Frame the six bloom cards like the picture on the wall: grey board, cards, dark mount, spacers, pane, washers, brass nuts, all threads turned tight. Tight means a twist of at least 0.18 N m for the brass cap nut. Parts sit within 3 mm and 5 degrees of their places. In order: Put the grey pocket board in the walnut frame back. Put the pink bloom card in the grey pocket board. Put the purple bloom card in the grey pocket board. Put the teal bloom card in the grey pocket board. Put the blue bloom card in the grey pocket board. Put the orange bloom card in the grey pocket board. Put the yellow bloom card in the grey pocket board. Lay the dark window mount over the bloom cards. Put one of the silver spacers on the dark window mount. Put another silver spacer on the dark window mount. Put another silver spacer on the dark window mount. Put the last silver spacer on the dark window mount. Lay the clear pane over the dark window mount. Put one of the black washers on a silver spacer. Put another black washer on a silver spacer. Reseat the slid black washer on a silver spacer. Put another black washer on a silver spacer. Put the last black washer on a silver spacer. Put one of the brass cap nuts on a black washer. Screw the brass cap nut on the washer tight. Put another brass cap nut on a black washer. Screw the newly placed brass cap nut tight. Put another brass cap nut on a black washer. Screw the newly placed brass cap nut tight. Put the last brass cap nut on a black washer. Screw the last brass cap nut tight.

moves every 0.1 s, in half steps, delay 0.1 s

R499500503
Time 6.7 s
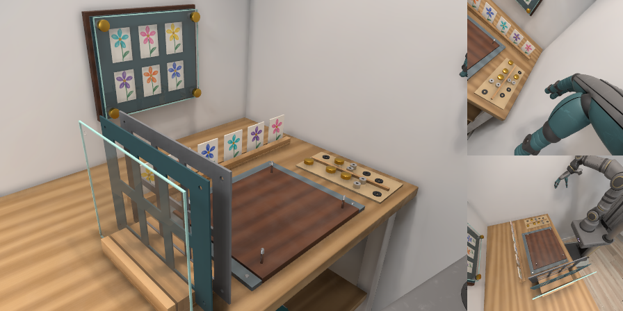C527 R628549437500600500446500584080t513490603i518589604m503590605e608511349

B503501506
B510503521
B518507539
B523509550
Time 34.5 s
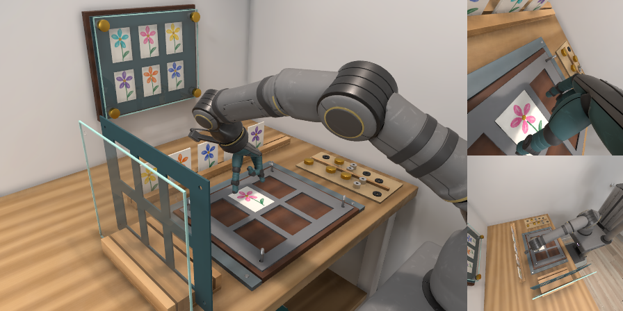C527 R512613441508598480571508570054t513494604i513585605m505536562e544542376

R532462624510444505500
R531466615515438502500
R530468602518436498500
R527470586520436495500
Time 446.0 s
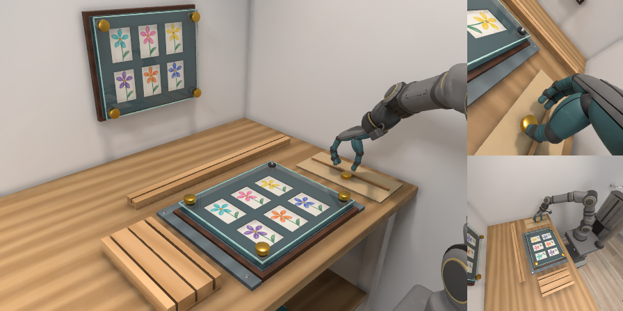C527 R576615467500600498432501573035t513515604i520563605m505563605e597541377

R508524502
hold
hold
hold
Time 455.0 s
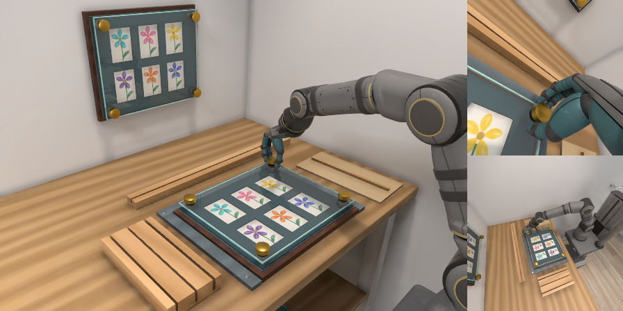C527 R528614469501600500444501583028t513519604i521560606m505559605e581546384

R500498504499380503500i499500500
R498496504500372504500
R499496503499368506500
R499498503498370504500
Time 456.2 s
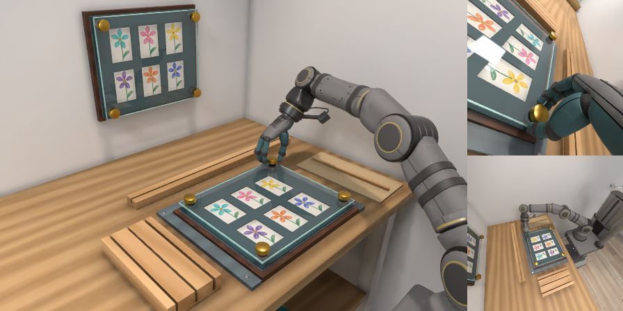C527 R528614469500600500410500456028t513519605i520560606m505559605e581572413

R501500502500508500500t500506500i500494500m500496501
R501498502500540500500m500495500
R500498500500576500500t500503499i500499499m500499499
R499498498502606499500t500507498i499498499m500499499
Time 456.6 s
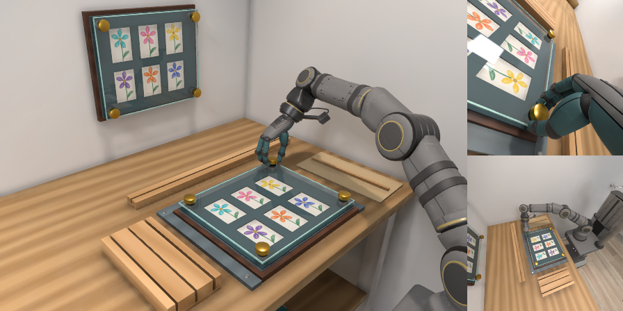C527 R528614470500600500408500462022t513521605i520556606m505556606e582570411

R502500499502624499500t501513496i499495498m500497498
R503500498500632500500t502514496m500496498
R503498498501634502500t504514496i499493498m500495498
R501498497501626502500
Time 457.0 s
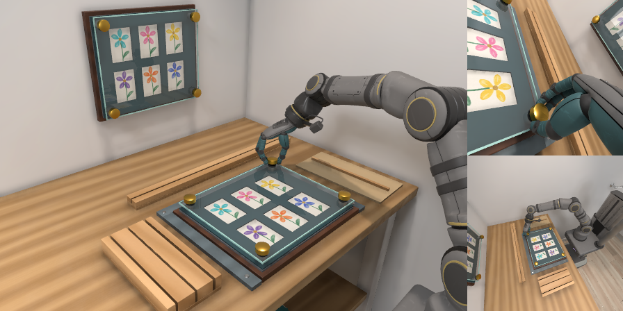C527 R528614470501600499406501533019t510524604i520556605m505555604e586550393

R499498498503618501500t505512497
R499498498503610501500i499492498
R499498498503604501500
R497498499503606501500e428506453
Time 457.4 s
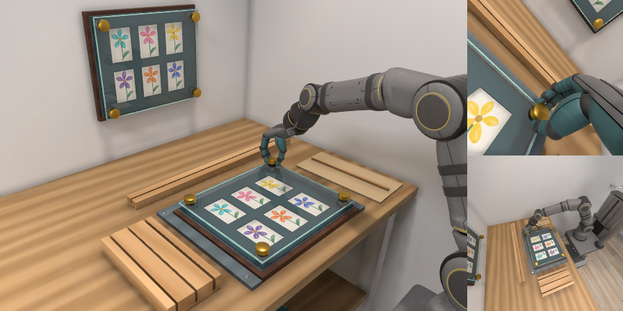C527 R528614469501600499440501580018t511524604i520556605m506555604e582546384

R497498499502614499500
R497498499502622499500
R497496499503630498500
R497496502503634498500
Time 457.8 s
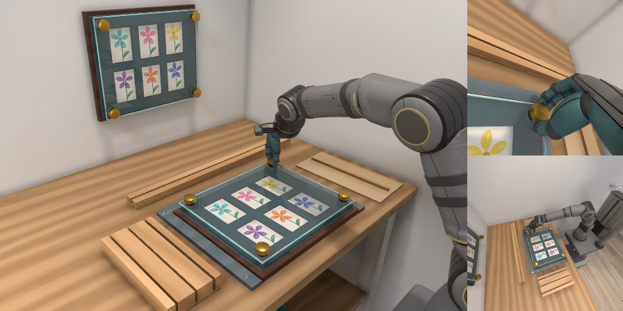C527 R528615469499600498497502600018t512524604i520556605m506555604e570548378

R497496502502636496500
R496496500502630496500
R496496500502624496500t505513496
R497498499501596497500
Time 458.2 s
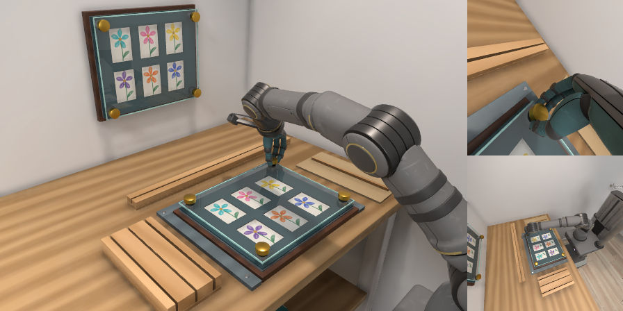C527 R528614469499600499566501575018t511523604i520554605m506553604e555561382

R499500498501558497500
R499500498499526498500t507514496
hold
hold
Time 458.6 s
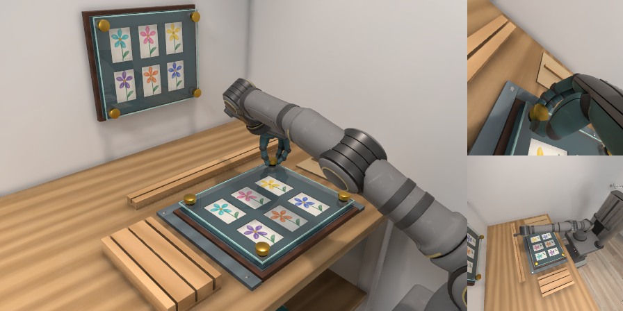C527 R528614469500600500591500542018t512523604i520555605m505554604e551574392

hold
hold
R501500502500500500500
hold
hold
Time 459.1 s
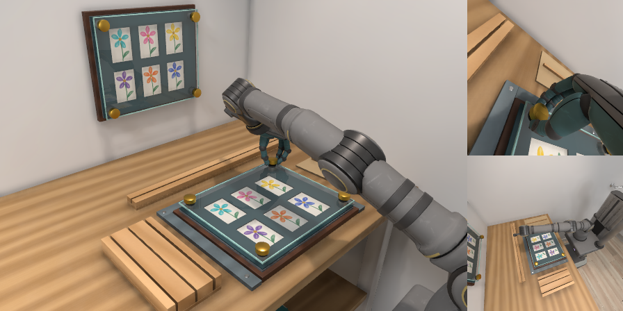C527 R528614469500600500591500541018t512523604i520555605m505554604e551574393

hold
R499498503499458498500t504511498i499494499m500498500
R499498503499416498500t502504500i500498500m500499500
R499498503499384498500t500500499i500501500m500501500
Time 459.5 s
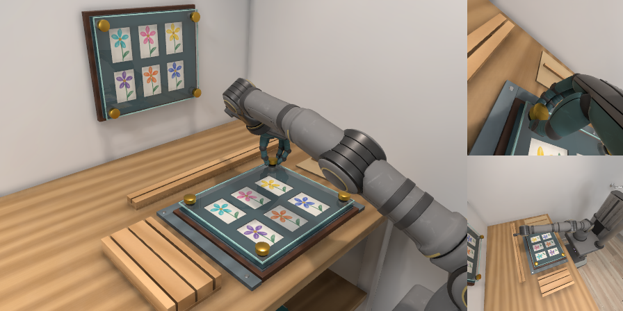C527 R528614469499600500587501550019t512522604i520555605m505554604e552568387

R498500501502370499500t500500499
R499500498502366499500t500499500i500502500m500502500
R500500496502366499500i500503500m500502500
R501500497500368500500t499500500m500502500
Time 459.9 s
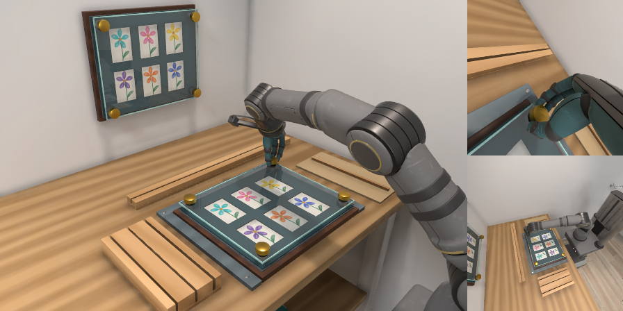C527 R528614470500600499534501594024t513519604i520557605m505555604e563552377

R500500500500374500500
R498498501501384502500i500501500m500501500
R498496501503392501500m500501500
R499494503503394501500
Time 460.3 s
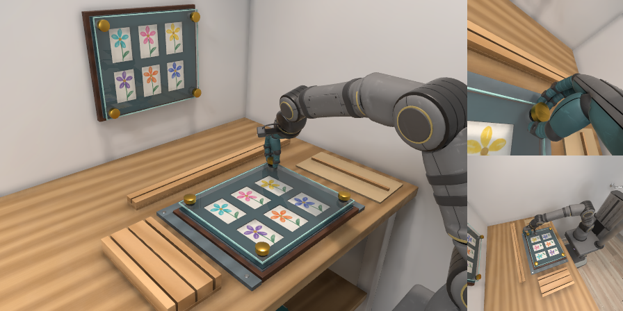C527 R528615469501600498466502594026t512520604i520559605m505558604e577546381

R499496503503392501500
R499496503501384502500
R499496503499376503500
R499496503499370503500
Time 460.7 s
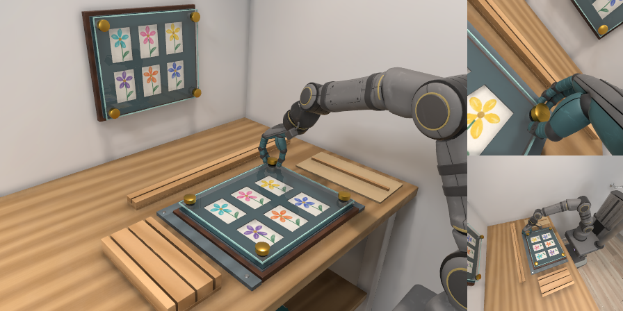C527 R528615469502600500424502564026t512520604i520559605m505558604e583547387

R499498503498368504500t500499500
R501500502498368504500m500501501
R501500502499374503500
R503502501499408503500
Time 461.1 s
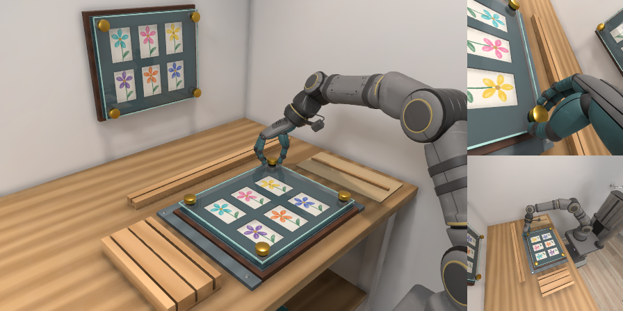C527 R527614469501600500400501497027t512519604i520559605m505559604e586558403

R504502500500448500500
hold
hold
hold
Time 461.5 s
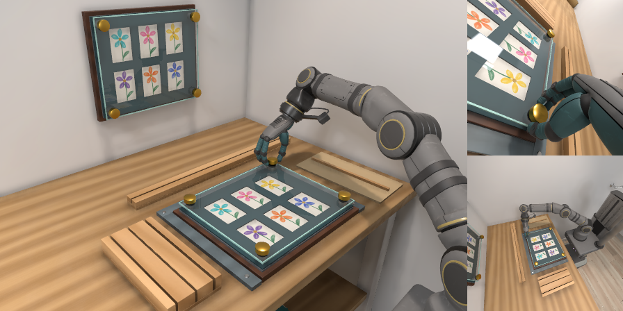C527 R528614469500600500409500458028t512518604i520559605m505559605e582571412

hold
Rt500505500i500495500m500495500
R500500500500508500500
R498500501500540500500t500505500
R500500500500578500500t501503499i500499499m500500499
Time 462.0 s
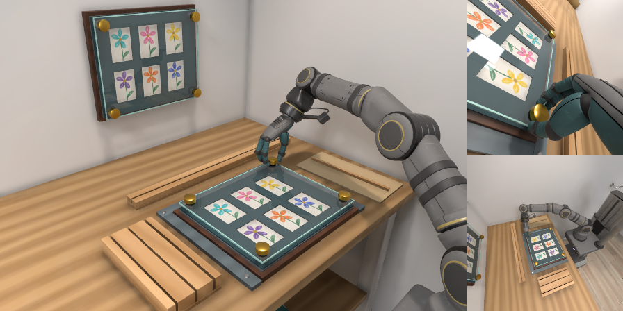C527 R528614469500600500409500459022t512521604i520556605m505556605e582571412

R502500499500612500500t501508498i499497499m500498499
R503500498500632500500t502513496i499495498m500496498
R504500500501640502500t502512497i499496499
R503500498501642502500t503512497i499495499m500495498
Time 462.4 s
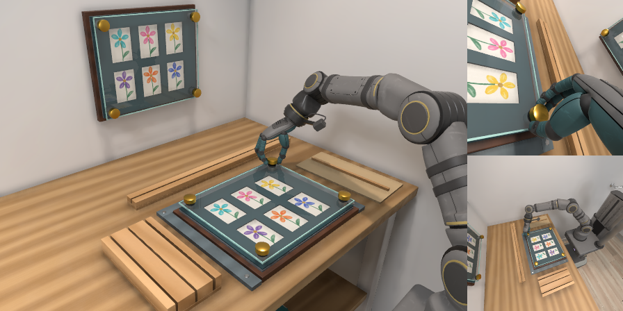C527 R528614470501600500402501519020t512522604i520555605m505555605e586552396

R502498499501636502500
R502498499501626502500
R500498500503618501500i499493498
R499500498503616501500
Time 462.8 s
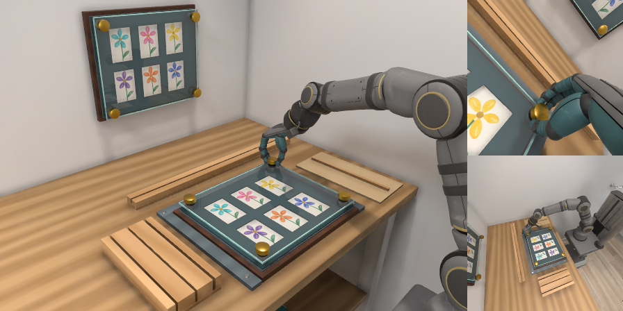C527 R528614469500600499441501581020t512524604i520556605m506556605e580546383

R499500498502624499500
R500498500502634499500e397538470
R498496501502642496500
R498496501504646495500
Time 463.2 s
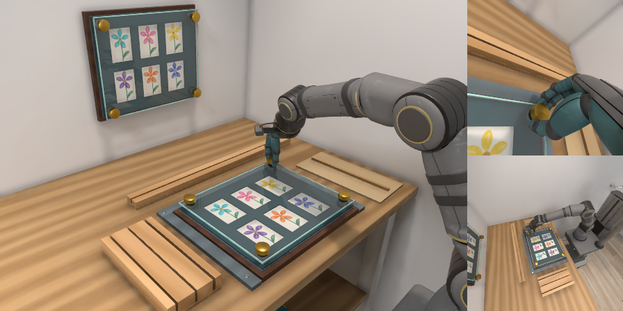C527 R528615469498600498507502600020t513523604i520556605m506555604e566551378

R498496501504646495500
R498496501502642496500
R499498498502614496500
R498500497501572497500t502513497i499496499
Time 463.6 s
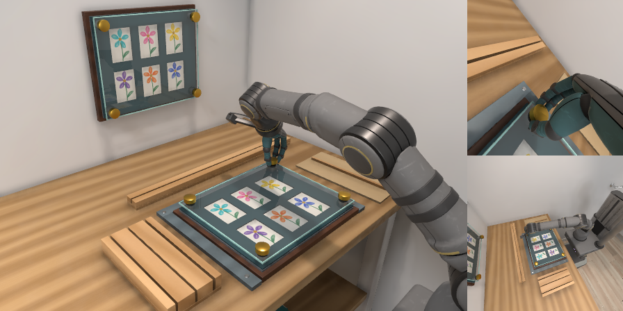C527 R528614470499600500577501564020t512522604i520554605m506555604e552567387

hold
hold
Rt503509498i500496499m499496499
Rt502507498i500497499
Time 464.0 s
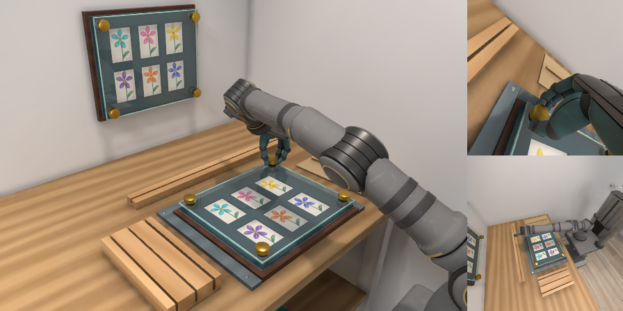C527 R528614469500600501589500546020t512523604i520555605m506555605e551572391

R500498500499494498500t501505499i500498499m500497499
R501498502500460500500t500502500i499499500m501499500
R501498502500420500500t499500500i499500500m501500500
R502498499500388500500t500499500i500501500m500501500
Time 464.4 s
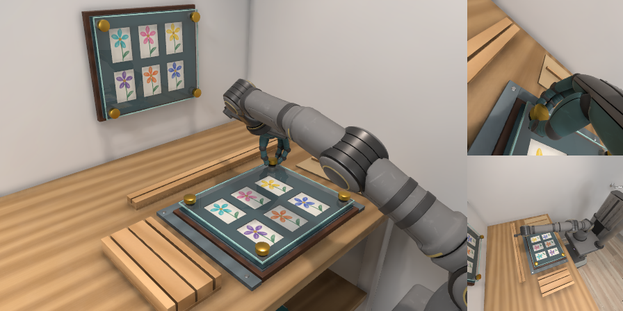C527 R528614469500600500586500551021t512522604i520556605m505556605e551571389

R503500498500372500500t500499500i500503500m500502500
R503502498500368500500t499499499m500503499
R501502497500368500500m500502499
R499502498500372500500m500501500
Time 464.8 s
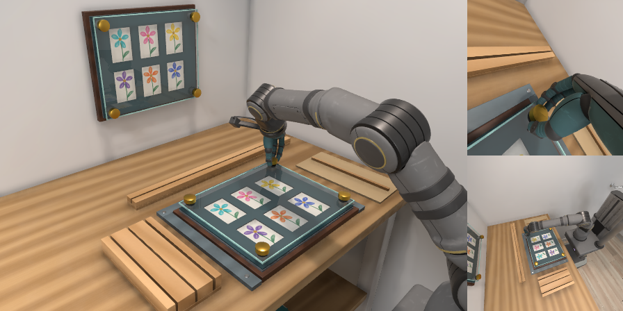C527 R528614470500600500538501593025t513520604i520558605m506558605e561554378

R500500500500378500500
R501496502503386501500t500500501i500501500
R499494503503394501500
R499494503502396503500
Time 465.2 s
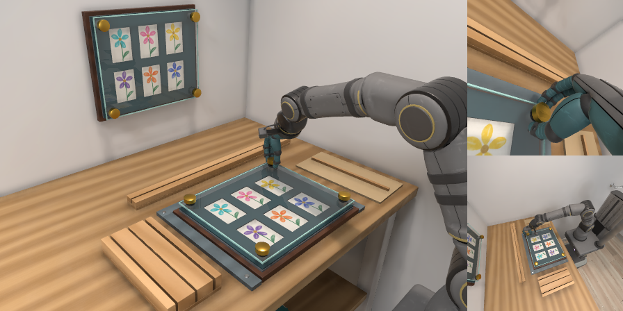C527 R528615469501600499463501593027t512519604i520559605m506559605e578546381

R499496503501392502500
R500496504499384503500
R499496506499374503500m500501500
R498498504499368503500
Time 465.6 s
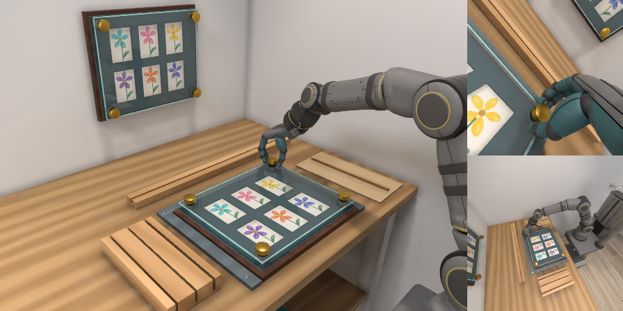C527 R528615469502600500421502562027t512520605i520559605m506559605e584547388

R499498503498368504500
R501498502498372504500
R502498503498380504500
R503502501498408501500t500501499
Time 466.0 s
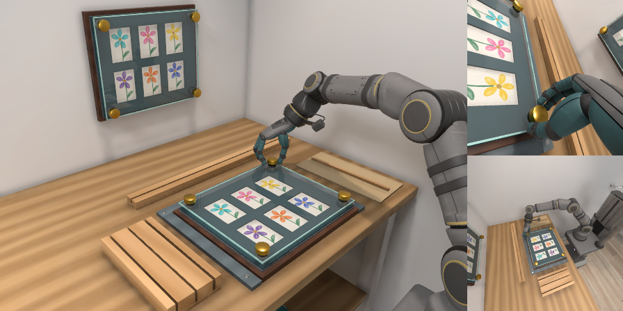C527 R527614469501600501401501485028t512518605i520559605m506560605e584563408

R504504500498446501500
hold
hold
hold
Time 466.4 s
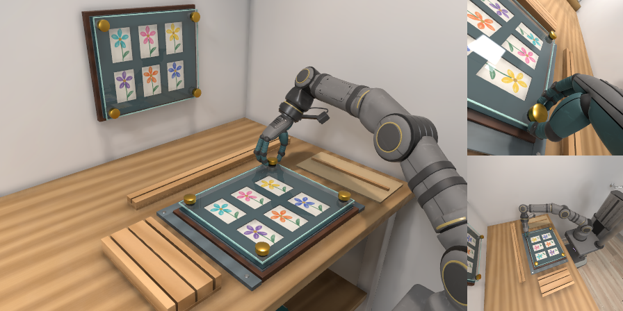C527 R528614470500600500410500455027t513519604i520559605m506560605e581573413

hold
Rt500503500i500497500m500497500
R500500500500508500500i500496500m500496500
R500498500500538500500t500503500m500496500
R500498500500572500500t500499500i500501500m500501500
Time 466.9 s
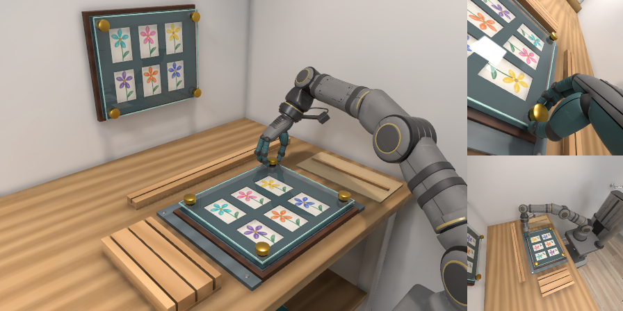C527 R528614470500600500410500457023t513521604i520557605m506557605e582570412

R502498499500602500500t501505499i500499499m500500499
R503500498500620500500t501509498i500497499m499498499
R503500498502630499500t501511498i500496499m499496499
R502500496502634499500t502512497i499496499m500496499
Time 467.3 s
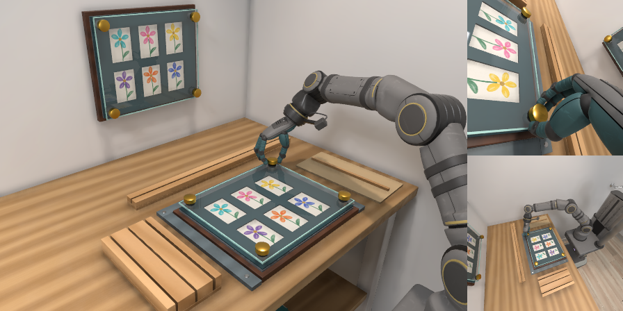C527 R528614470500600500401500511021t511522604i520556604m505556604e587554398

R501498497501628502500
R499498498501620502500t504511497i499494499m500496499
R499498498501612502500
R497498499503606501500t504510498
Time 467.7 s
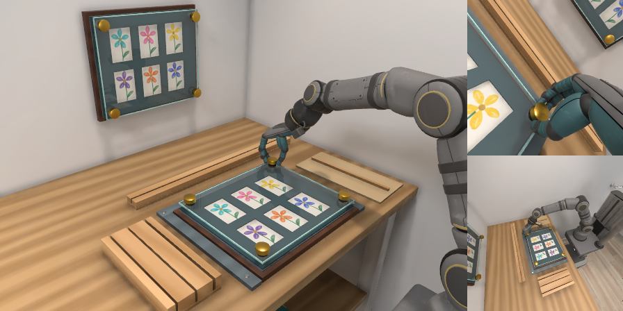C527 R528615469501600499426501567019t510524603i520556605m505555604e584547387

R497498499503608501500m500495499
R497498499502612499500
R497498499502620499500
R497498502503628498500e397552486
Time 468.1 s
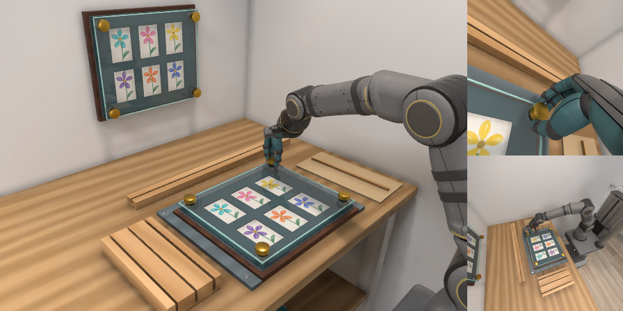C527 R528615469499600498477501597018t511524604i520556605m505555604e575547380

R497498502503634498500
R497498502504636495500
R496498500502632496500
R496498500502628496500
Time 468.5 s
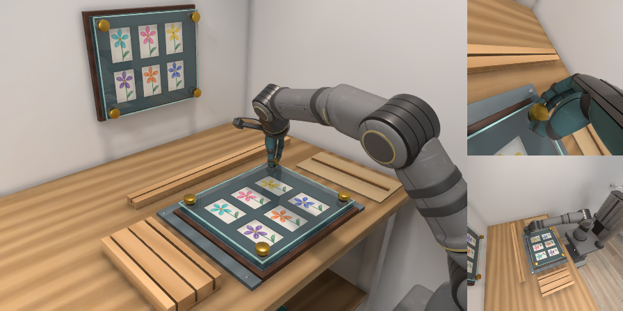C527 R528614469499600499555501583019t511522604i520555605m505553604e556560381

R497500499501600497500
R497500499501562497500
Rt506513497
hold
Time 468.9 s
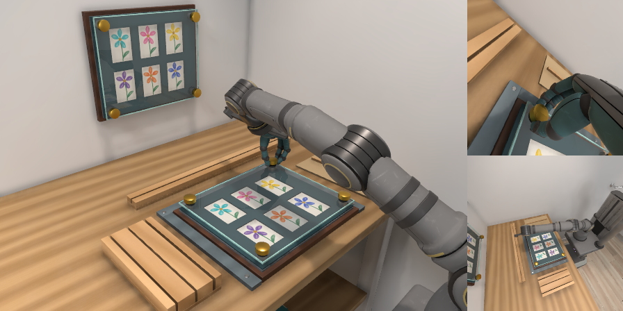C527 R528614469500600500589500545019t510523604i520554605m505554605e552573392

hold
hold
R501500502500500500500
hold
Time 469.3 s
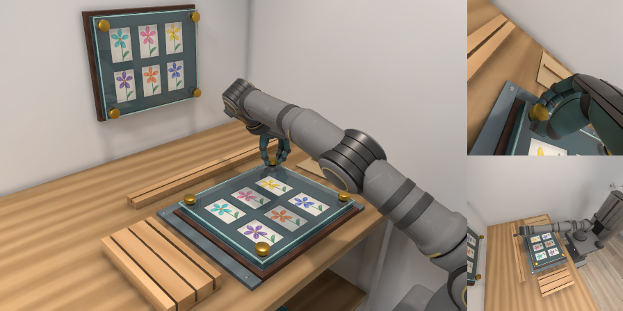C527 R528614469500600500591500543018t511523604i520555605m505554605e552574392

hold
hold
R499498503500458500500t504510498i500496499m500497499
R499498503500416500500t501504499i500498499m500499499
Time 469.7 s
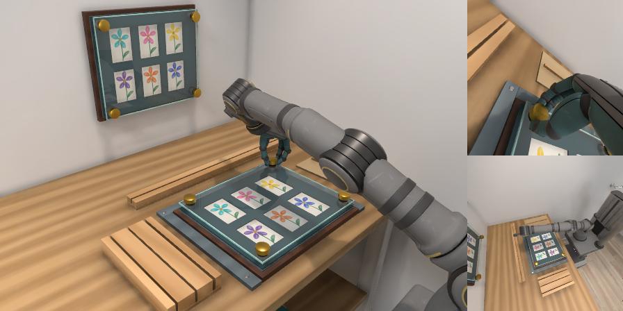C527 R528614469500600500590500543019t511523604i520555605m505554605e552572391

R500498500499384498500t500499500i500501500m500501500
R500500500501370497500i500502500
R499502498501366497500t500499499i500502500m500502500
R499502498500366500500t500499500i500503500m500503500
